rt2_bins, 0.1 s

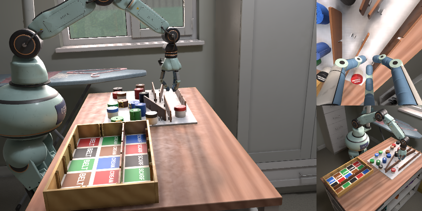R 600 101 105, -1 0 -100, 100 1 -1, 19, tips 0 -18 146, 15 9 146, -15 9 146. Base. Camera 441 -1333 475, 6 95 -30, 100 -8 -4

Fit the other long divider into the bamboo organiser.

0 135 146 128 128 128 128 220 128 128 128 128 128 128 128 128 128 128 128 128
